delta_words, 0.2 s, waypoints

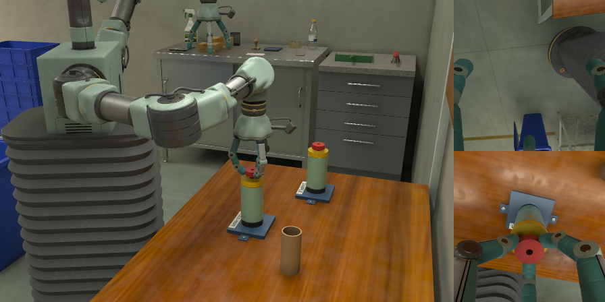R 61 474 1091, 0 100 0, -61 0 -79, 29, tips 0 -22 146, 20 11 146, -20 11 146. L -65 261 1710, 0 100 0, 6 0 -100, 142, tips 0 82 147, 71 -41 147, -71 -41 147. Base. Camera 635, 0 36 93, 100 1 0

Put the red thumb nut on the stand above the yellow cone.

R down 2 cw 62 close 14t500511495i485492493m515492493 L right 0 B500500500
